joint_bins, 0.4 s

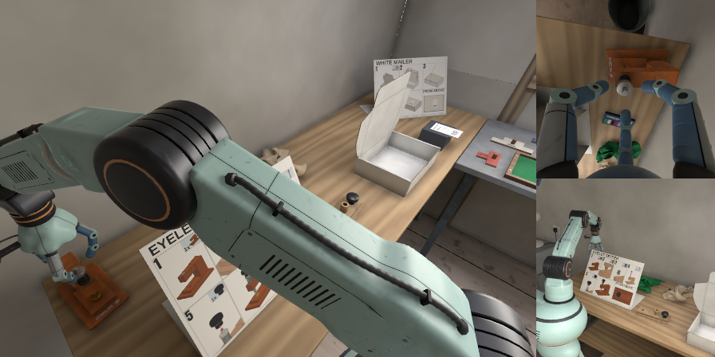R joints -23 53 57 -1 66 45, 610 260 985, 1 2 -100, 93 -37 0, 53, tips 0 -35 147, 30 17 147, -30 17 146. Torso joints 317. Base. Camera 78 218 1503, 53 -56 -64, -72 -69 1

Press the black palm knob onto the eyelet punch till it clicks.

138 72 200 139 77 112 103 128 128 128 128 128 128 128 128 128 128 128 128 128
